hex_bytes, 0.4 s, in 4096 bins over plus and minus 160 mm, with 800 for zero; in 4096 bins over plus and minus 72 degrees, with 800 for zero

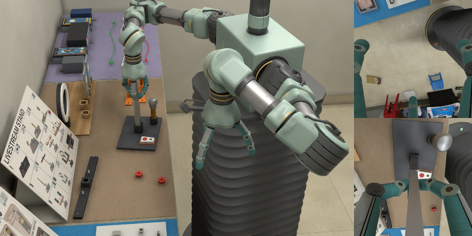R -165 972 1489, -1 100 -1, 85 0 -53, 5, tips 0 -12 145, 11 8 145, -5 3 143. L 100 770 937, 0 100 0, -34 0 94, 142, tips 0 82 147, 71 -41 147, -71 -41 147. Base. Camera 1959, -1 59 81, 100 1 0

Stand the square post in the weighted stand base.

8027FD7FF80A805800F217F37BF82E84785486D7EE804806800800800800800800000800800800800800800800800800800800800
